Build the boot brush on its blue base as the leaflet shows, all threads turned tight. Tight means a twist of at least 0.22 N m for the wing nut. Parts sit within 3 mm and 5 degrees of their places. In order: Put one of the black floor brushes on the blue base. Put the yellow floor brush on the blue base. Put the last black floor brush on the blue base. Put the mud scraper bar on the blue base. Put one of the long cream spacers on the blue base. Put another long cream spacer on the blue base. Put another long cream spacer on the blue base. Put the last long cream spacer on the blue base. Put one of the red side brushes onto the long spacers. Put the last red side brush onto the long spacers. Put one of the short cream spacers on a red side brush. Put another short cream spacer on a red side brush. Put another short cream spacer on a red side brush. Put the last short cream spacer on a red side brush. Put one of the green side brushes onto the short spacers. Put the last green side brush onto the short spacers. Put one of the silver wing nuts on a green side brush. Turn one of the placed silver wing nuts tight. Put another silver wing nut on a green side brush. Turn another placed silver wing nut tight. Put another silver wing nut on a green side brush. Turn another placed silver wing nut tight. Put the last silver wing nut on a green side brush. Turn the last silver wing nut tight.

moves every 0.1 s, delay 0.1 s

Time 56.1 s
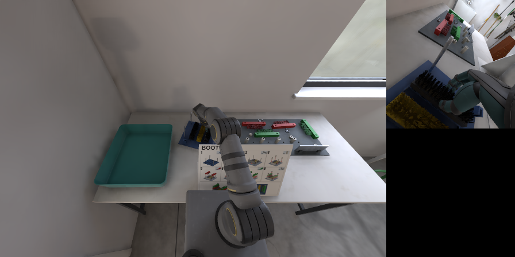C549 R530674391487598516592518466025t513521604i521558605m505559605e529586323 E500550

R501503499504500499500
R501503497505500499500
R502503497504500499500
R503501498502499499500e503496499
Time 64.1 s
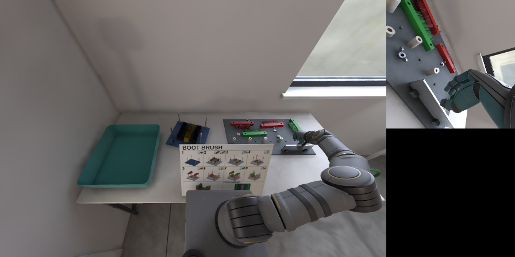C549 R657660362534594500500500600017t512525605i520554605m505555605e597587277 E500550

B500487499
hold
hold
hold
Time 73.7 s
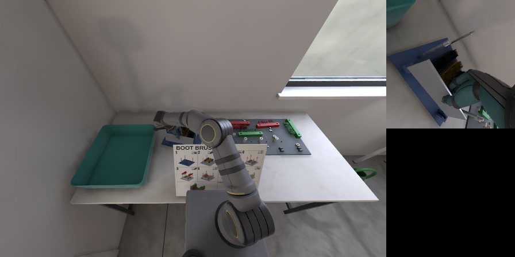C549 R479663372525591467528526592001t513532605i520544605m505546605e520581318 E500550

R501498500499504499500
R502498500498505499500
R502498501499505499500
R502497501499505499500
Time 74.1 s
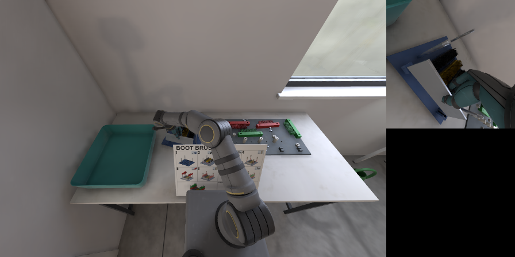C549 R480662372525590464533527590001t513532605i520544605m505546605e519583318 E500550

R501498501499505499500
Rt502512496i497491496
hold
hold
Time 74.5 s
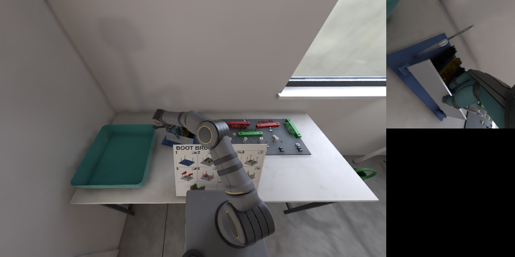C549 R480662372524589462538528588001t513532605i520544605m505546605e518584318 E500550

hold
hold
hold
R500498498498500497500
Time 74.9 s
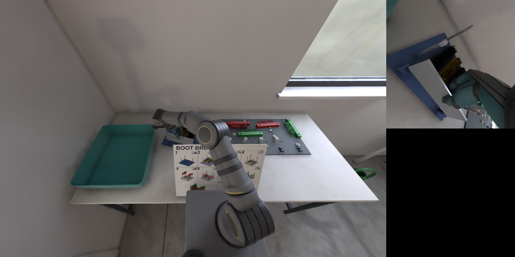C549 R480662372524589462538528588001t512532605i519544605m505546605e518585318 E500550

R500499497497500494500
R499502497497500494500
R500503499498500496500
R501503500
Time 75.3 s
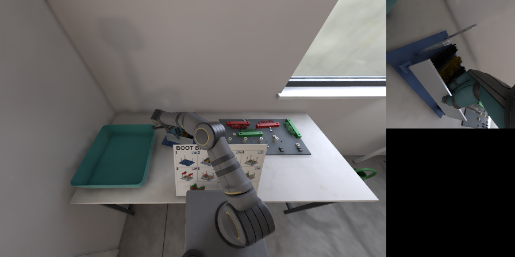C549 R479663371528587459539528588001t513532605i519544605m505545605e515587318 E500550

R501501501
R501500502
R501499503
R499499503
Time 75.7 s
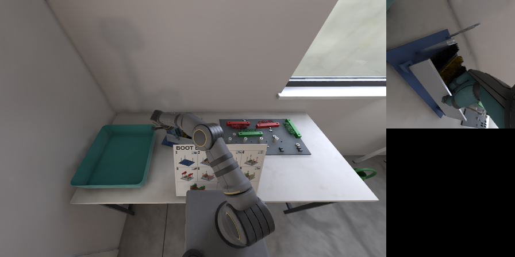C549 R479664372530586459540528587001t513532605i519544605m505545605e514589319 E500550

R498499502
hold
hold
R501498500500500501500
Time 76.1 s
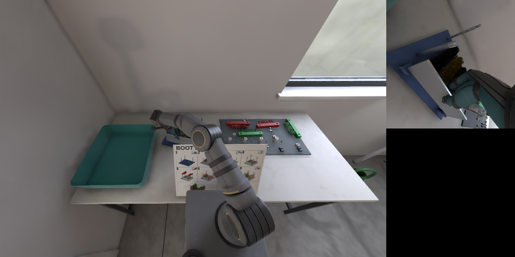C549 R479664372530586459540528587001t512531605i519544605m505545605e513590319 E500550

hold
hold
hold
hold
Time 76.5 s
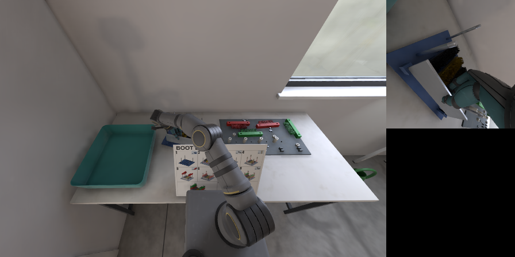C549 R479664372529586459540528587001t512531605i519544605m505545605e513590319 E500550

hold
R501498499500500501500
R502499499501500502500
R502500499501500503500
R503501499501500503500
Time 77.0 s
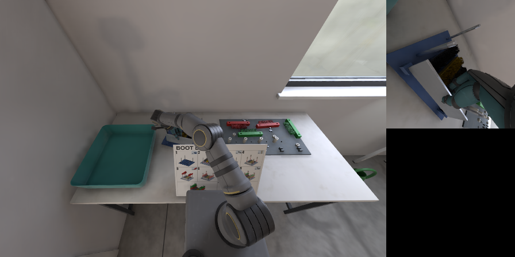C549 R479665372528587459539528588001t512531605i519544605m505545605e514589319 E500550

R503500500501500503500
R502500500501500503500
R502499501500498502500
R501499502500497501500
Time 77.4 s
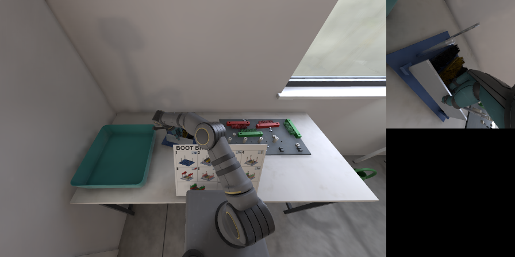C549 R479665372525588460538529588001t512531605i519544605m505545605e516587319 E500550

R501499502t501512496i499491497m500496498
R501499500502500500500
R499499494509501497500
R497498490517500494500
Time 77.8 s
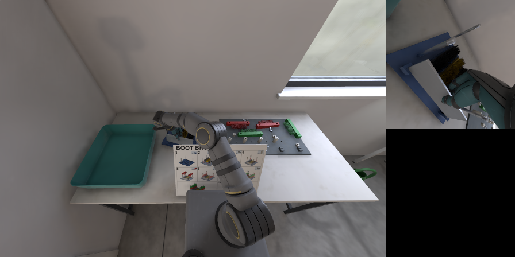C549 R479666372526589462536527589001t512531605i520543606m505545605e516587319 E500550

R497499488519500494500
R498500491516500495500
R500501495509500497500
R500500498504500499500
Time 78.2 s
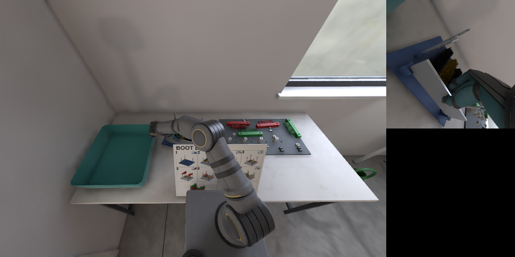C549 R479666369532593482538505592001t513531605i521543606m505545605e513582315 E500550

hold
hold
hold
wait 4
R500506499
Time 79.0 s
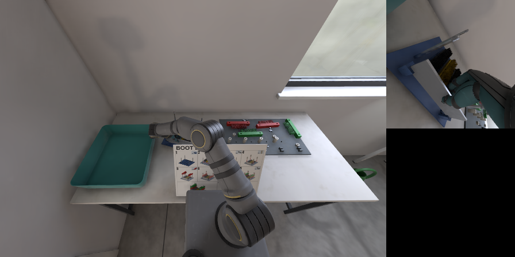C549 R479667369533593484538503593001t513531605i521543606m505545605e512581314 E500550

R500512499
R500516500
R500515500e499511506
R499510500
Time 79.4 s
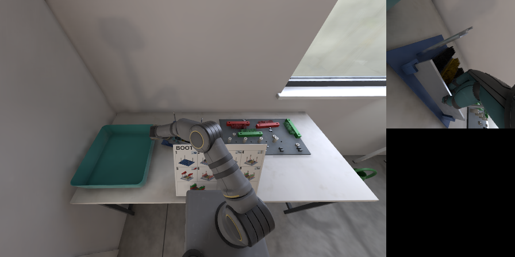C549 R479671369533593484538503592000t512531605i521543606m505545605e511583315 E500550

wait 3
R501501499t501506498i499496498m500499499
Rt500499500i500499500m500499500
Ri500501500m500501500
Rt500498500i500501500m500502500
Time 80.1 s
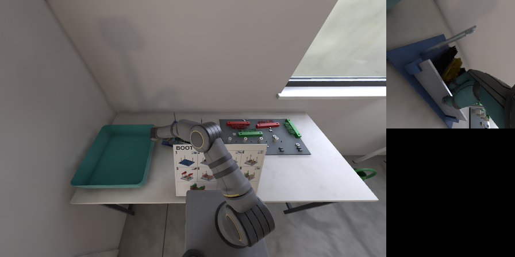C549 R478673369533593484538503593002t512530605i521545606m506546605e512585316 E500550

Rt500498500i500503500m500502500
Rt500497500m500503500
Rt501493500i500512500m500508500
Rt501495500i499508499m500507500
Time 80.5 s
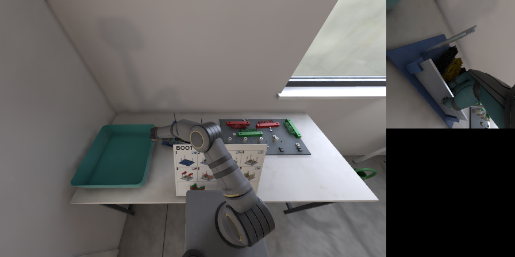C549 R478673369533593484538503593008t512528605i521548606m506549605e512585316 E500550

Rt501497500m500504500
hold
hold
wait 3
R501489500t500495499i500505500m500505500
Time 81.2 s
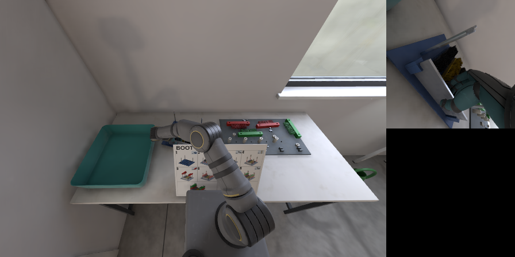C549 R478673369533593484538503593019t513523605i520555605m506555605e512585316 E500550

R502477500m500506500
R506464501500501500500t500496500
R513457501500502501500
R524453501501503502500
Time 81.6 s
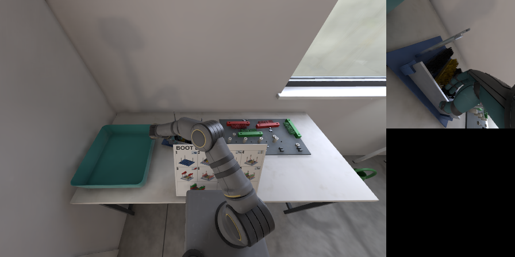C549 R479666369532593484538503592028t512519604i520560605m506560605e513581314 E500550

R534454502501504502500
R544460502501506502500
R549469503501507503500
R556481503502508503500
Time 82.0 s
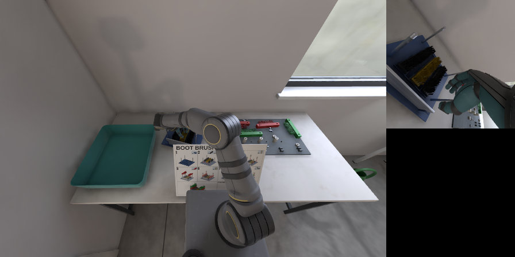C549 R490650370529594484542503591029t512518605i520560605m506561605e522568309 E500550

R560492504502508504500e530479485
R564500504503509504500e529484486
R567505504503509504500
R567509504503509504500
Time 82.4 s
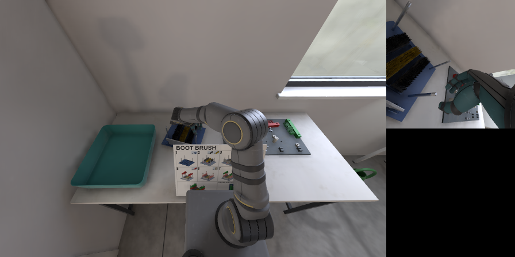C549 R511646371523596484551503586029t512519605i520560605m506561605e533560303 E500550

R568511503503509503500
R568512503503509503500
R568512504503509504500
R567513504504509504500
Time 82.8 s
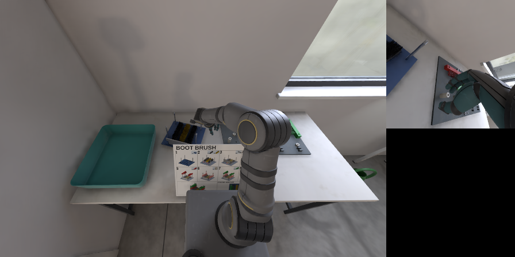C549 R539650373515598486562502578029t512519605i520560605m506561605e543556299 E500550

R567513504504509504500
R568513503504510503500
R568514503504510503500e523506505
R568514503504509503500
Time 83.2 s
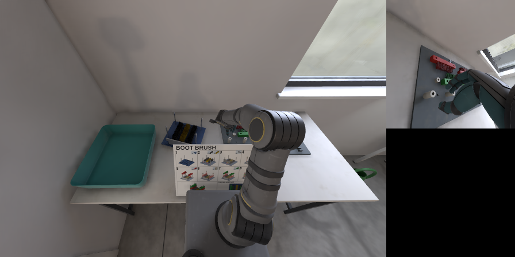C549 R561654374509599488570502571029t512519605i520560605m506561605e548557299 E500550

R568513504505509503500
R568513503505509502500
R567513503505509502500
R566513503504509502500
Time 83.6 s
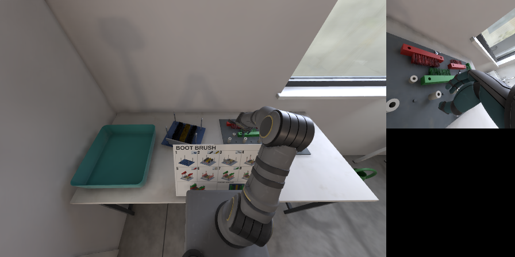C549 R586660375504600493578501563029t512519605i520560605m506561605e556561302 E500550

R563513503504509502500
R555512503504508502500
R544510502504506502500e523516503
R526506501
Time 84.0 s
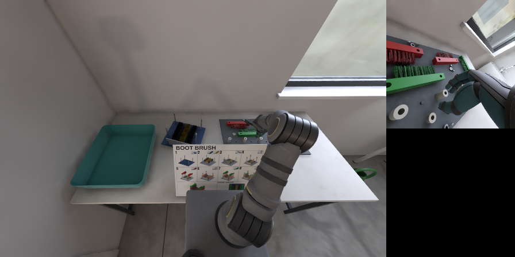C549 R609665376501600498585501553029t512519605i520560605m506561605e566567305 E500550

R511502501
hold
hold
R500499500
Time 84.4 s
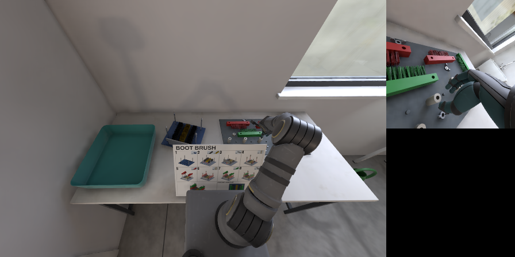C549 R615667377500600500586500551029t512519605i520560605m506561605e570570305 E500550

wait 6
R499500501
hold
hold
R500500500
hold
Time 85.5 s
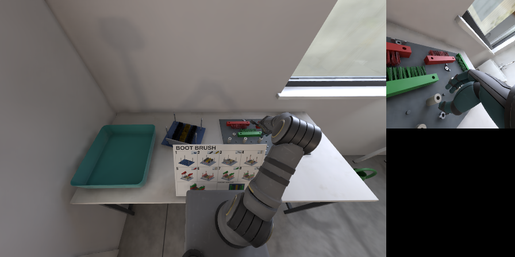C549 R615666377500600500586500551029t512519605i520560605m506561605e569570305 E500550

hold
R499510502500501500500
R498519503
R498524503
R499521502
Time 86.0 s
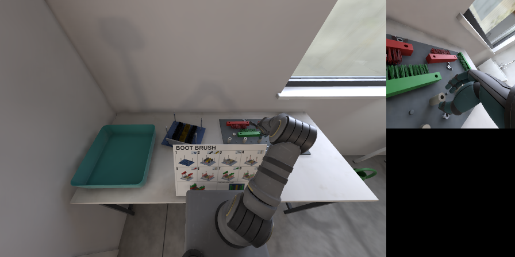C549 R615671377500600500587500550029t512519605i520560605m506561605e569572307 E500550

R500513501
R500506500500500499500
hold
hold
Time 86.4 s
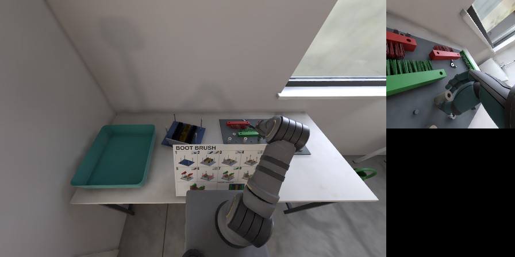C549 R614675378500600500586500550029t512519605i520560605m506561605e569575310 E500550

hold
Rt500504500i500498500m500498500
Rt500506500i500495500m500496500
Rt500506500m500496500
Rt500505500i500495500m500496500
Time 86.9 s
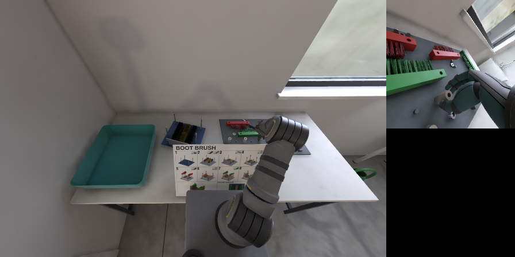C549 R614675378501600500586500550022t513523605i520557605m506558605e568575310 E500550

Rt500504500i500495500m500496500
Rt500505500i500495500m500496500
Rt500501500i500495500m500496500
Rt500502499i499499500m499500500
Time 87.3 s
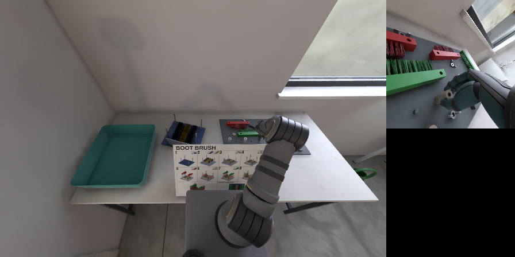C549 R614675378501600500586500550014t512526605i521552606m506554605e568575310 E500550

Rt501507498i499498499m500499499
Rt501511497i499497499m500498499
Rm500497499
Ri499495499m500496499
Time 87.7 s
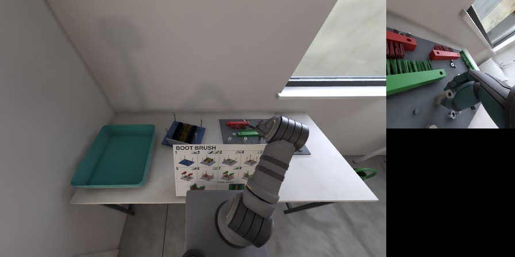C549 R614675378501600500586500550013t513527604i520552606m505554605e568575310 E500550

Rt501508498i499494498
hold
hold
R500494500
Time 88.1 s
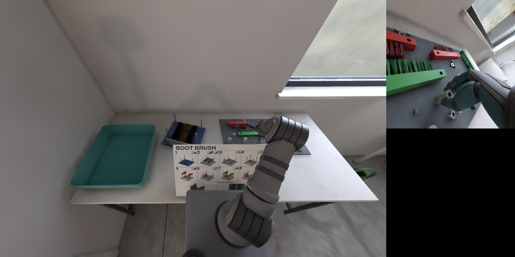C549 R614675378501600500586500550013t513527605i520552605m505553605e568575310 E500550

R500488500
R500484500
R500484500
R500488500
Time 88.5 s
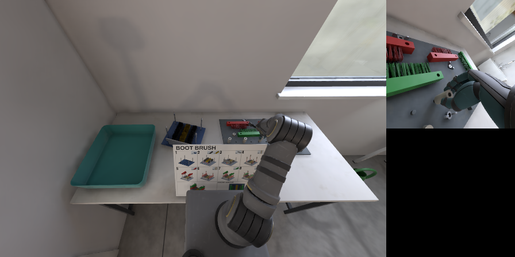C549 R614671378501600500587500550013t512527605i520551605m505553605e568573309 E500550

R500494500
hold
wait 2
R497499502500499500500
R490497506500496500500
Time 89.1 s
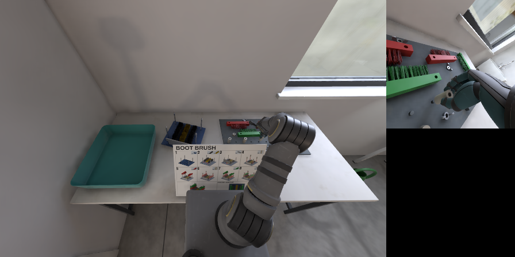C549 R614669378501600500586500550013t512527605i520551605m505553605e568572308 E500550

R480495511500492500500e489496502
R468492517500487500500e480493505
R454488523500481501500e472491506
R442484527500476501500e468489505
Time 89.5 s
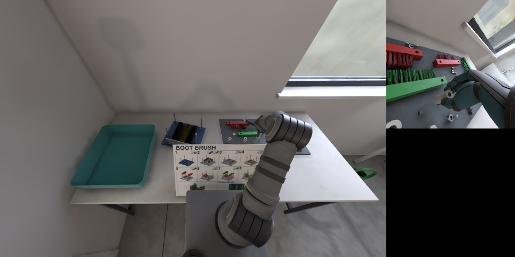C549 R608668381501600500582500558013t512527605i520551605m505553605e565570308 E500550

R434482528500473500500e468489502
R431481527500471500500e471490499
R429481525500471500500e476492497
R429479523500470500500e482492496
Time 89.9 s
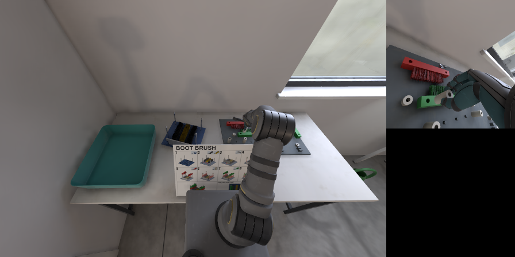C549 R585662391500600500558500581013t512527605i520551605m505553605e553566309 E500550

R428479520500470500500e485493496
R428477517500470501500e487494496
R428477514500470501500e488496497
R429476512500471501500e488497497
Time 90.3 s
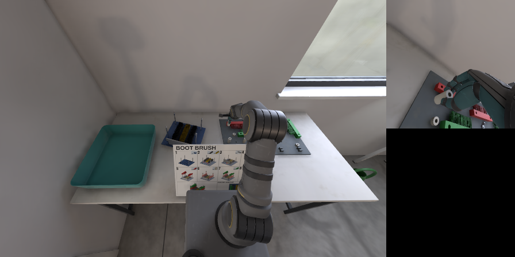C549 R555653400500600500519500598013t512527605i520551605m505553605e545563308 E500550

R431476510500472500500e486498499
R434476507500473500500e484499500
R439476504500475500500e484500500
R448479502500479501500t500508498i499496499e485501500
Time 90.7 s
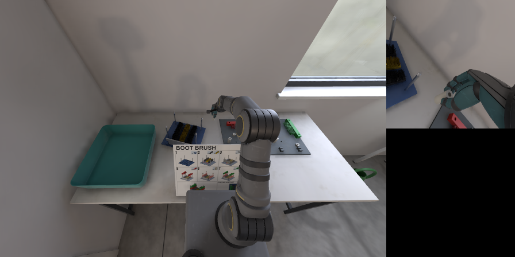C549 R532645403501600500488500599013t512527605i520551605m505553605e541563307 E500550

R461483501500484501500e488501501
R477489500500490501500
R490495500
hold
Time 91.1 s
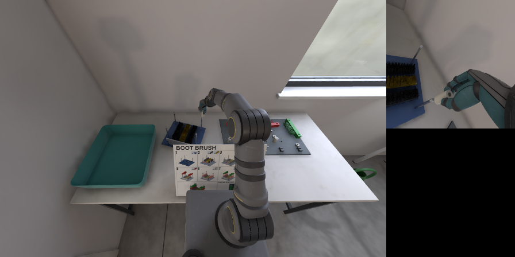C549 R516638404500600500466500594013t512527605i520552606m505553605e536563307 E500550

hold
hold
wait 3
R502500500
hold
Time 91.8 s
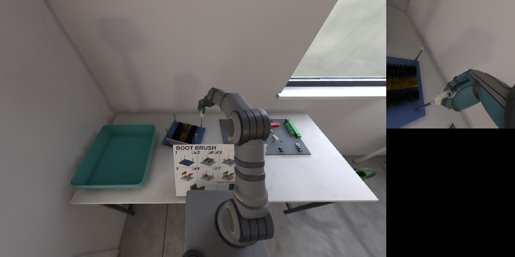C549 R516638404500600500465500594013t512527605i520552606m505553605e536563307 E500550

hold
hold
R501504500
R501508500
R500508500
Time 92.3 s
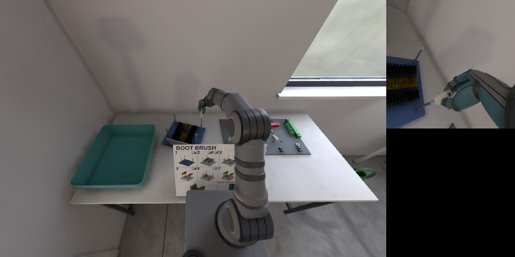C549 R516639404500600500465500594013t512527605i520552606m505553605e537563308 E500550

R500504500
hold
hold
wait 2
Rt502508498m500496498
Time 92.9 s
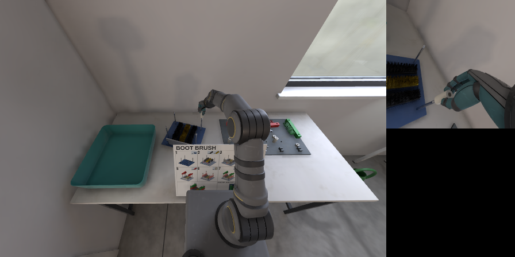C549 R516641404500600500465500594013t512527605i520552606m505553605e537564308 E500550

hold
hold
R501501499502500500500
R501503498504500501500
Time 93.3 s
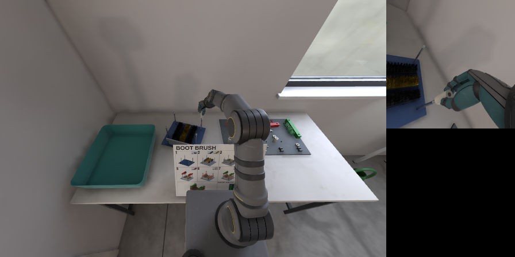C549 R516641404500600500465500594013t513527605i520552606m506553605e537564308 E500550

R501504499504500501500
R501505500
R501505500
R501506500
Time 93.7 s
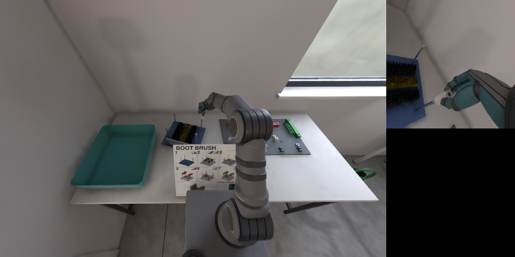C549 R516642404499600504465496594013t513527605i520552606m506553605e538563308 E500550

R501506500
R501505500
R500503500
hold
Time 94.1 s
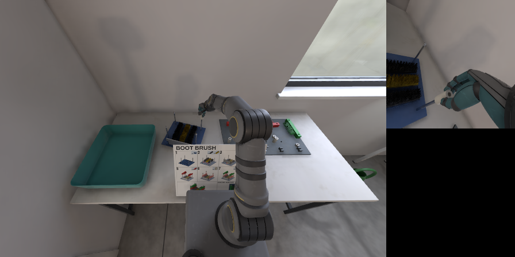C549 R516645403499600504465496594013t513527605i520552606m506553605e538564308 E500550

hold
hold
R502513500498500504500
R502526500496500508500
R504533501493500514500
